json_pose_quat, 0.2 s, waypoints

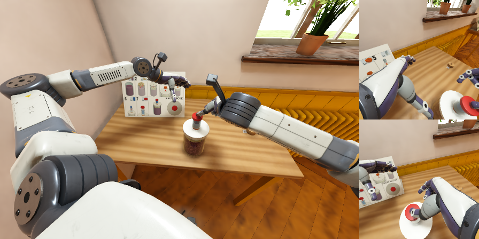R 493 192 254, 3 65 -76, 100 -4 1, 32, tips 19 14 124, 15 79 125, 6 43 74, -10 40 66, -21 39 59. L 541 329 261, 9 -63 -77, -99 -13 0, 96, tips 15 31 112, 21 -125 112, 4 -125 113, -12 -126 110, -29 -121 89. Base. Head 36 44. Camera 115 46 579, 59 42 -69, 58 -81 0
{"right": {"position": [0.493, 0.192, 0.254], "rotation": [0.239, -0.675, -0.651, -0.252], "gripper": 0.032, "thumb": [0.019, 0.014, 0.124], "index": [0.015, 0.079, 0.125], "middle": [0.006, 0.043, 0.074], "ring": [-0.010, 0.040, 0.066], "little": [-0.021, 0.039, 0.059]}, "left": {"position": [0.541, 0.329, 0.261], "rotation": [0.223, 0.707, -0.621, 0.256], "gripper": 0.096, "thumb": [0.015, 0.031, 0.112], "index": [0.021, -0.125, 0.112], "middle": [0.004, -0.125, 0.113], "ring": [-0.012, -0.126, 0.110], "little": [-0.029, -0.121, 0.089]}, "base": [0.000, 0.000, 0.000], "head": [0.621, 0.770]}

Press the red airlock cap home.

{"right": {"position": [0.494, 0.194, 0.246], "rotation": [0.236, -0.676, -0.652, -0.250], "thumb": [0.015, 0.014, 0.124], "index": [0.015, 0.078, 0.125], "ring": [-0.010, 0.041, 0.065], "little": [-0.021, 0.039, 0.060]}, "left": {"position": [0.543, 0.331, 0.260], "rotation": [0.224, 0.707, -0.620, 0.256], "thumb": [0.015, 0.032, 0.112], "ring": [-0.012, -0.126, 0.109]}, "base": [0.000, 0.000, 0.001], "head": [0.618, 0.769]}
